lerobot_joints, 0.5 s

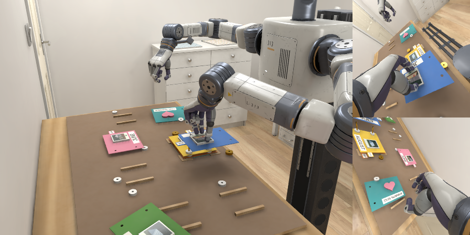R joints 77 92 -73 123 95 -56 -5, 440 -350 147, 0 0 -100, 83 56 0, 19, tips 17 23 106, 17 71 108, 6 44 74, -10 40 66, -22 39 60. L joints 70 49 -68 113 98 -69 -30, 455 104 110, 0 0 -100, -2 100 0, 41, tips 14 -19 124, 23 -74 125, 6 -77 125, -11 -43 56, -22 -42 51. Torso joints 671. Base. Camera 815 876 518, -31 -87 -39, -94 34 -2
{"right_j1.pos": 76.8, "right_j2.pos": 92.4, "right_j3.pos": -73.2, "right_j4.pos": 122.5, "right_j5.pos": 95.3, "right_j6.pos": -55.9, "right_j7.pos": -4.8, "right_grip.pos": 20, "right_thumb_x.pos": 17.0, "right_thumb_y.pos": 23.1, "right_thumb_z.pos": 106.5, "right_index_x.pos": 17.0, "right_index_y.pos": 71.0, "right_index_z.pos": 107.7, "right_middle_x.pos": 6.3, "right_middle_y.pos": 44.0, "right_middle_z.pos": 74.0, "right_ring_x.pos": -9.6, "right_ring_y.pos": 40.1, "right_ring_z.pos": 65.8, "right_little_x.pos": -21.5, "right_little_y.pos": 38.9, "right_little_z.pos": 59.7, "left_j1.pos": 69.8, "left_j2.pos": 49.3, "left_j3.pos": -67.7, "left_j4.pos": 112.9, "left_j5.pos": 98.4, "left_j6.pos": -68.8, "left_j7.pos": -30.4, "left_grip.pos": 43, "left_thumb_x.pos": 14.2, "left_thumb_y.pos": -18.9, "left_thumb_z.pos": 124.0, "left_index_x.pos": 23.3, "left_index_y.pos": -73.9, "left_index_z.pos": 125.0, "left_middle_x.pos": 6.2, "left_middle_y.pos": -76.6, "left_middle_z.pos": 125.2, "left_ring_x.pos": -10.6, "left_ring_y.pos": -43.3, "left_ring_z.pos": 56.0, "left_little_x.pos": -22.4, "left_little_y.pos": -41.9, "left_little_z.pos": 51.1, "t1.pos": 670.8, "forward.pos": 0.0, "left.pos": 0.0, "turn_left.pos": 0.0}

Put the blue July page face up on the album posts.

{"right_j1.pos": 76.8, "right_j2.pos": 92.4, "right_j3.pos": -73.2, "right_j4.pos": 122.6, "right_j5.pos": 95.4, "right_j6.pos": -55.8, "right_j7.pos": -4.9, "right_grip.pos": 20, "right_thumb_x.pos": 17.1, "right_thumb_y.pos": 22.9, "right_thumb_z.pos": 106.5, "right_index_x.pos": 17.0, "right_index_y.pos": 71.1, "right_index_z.pos": 107.6, "right_middle_x.pos": 6.3, "right_middle_y.pos": 43.8, "right_middle_z.pos": 73.6, "right_ring_x.pos": -9.6, "right_ring_y.pos": 40.0, "right_ring_z.pos": 65.4, "right_little_x.pos": -21.4, "right_little_y.pos": 38.8, "right_little_z.pos": 59.8, "left_j1.pos": 73.2, "left_j2.pos": 30.6, "left_j3.pos": -68.4, "left_j4.pos": 97.0, "left_j5.pos": 109.5, "left_j6.pos": -86.4, "left_j7.pos": -60.5, "left_grip.pos": 28, "left_thumb_x.pos": 15.8, "left_thumb_y.pos": -32.6, "left_thumb_z.pos": 121.1, "left_index_x.pos": 23.0, "left_index_y.pos": -69.3, "left_index_z.pos": 124.1, "left_middle_x.pos": 6.1, "left_middle_y.pos": -69.7, "left_middle_z.pos": 123.2, "left_ring_x.pos": -10.7, "left_ring_y.pos": -43.5, "left_ring_z.pos": 55.6, "left_little_x.pos": -22.0, "left_little_y.pos": -41.9, "left_little_z.pos": 51.1, "t1.pos": 670.8, "forward.pos": 0.0, "left.pos": 0.1, "turn_left.pos": 0.0}
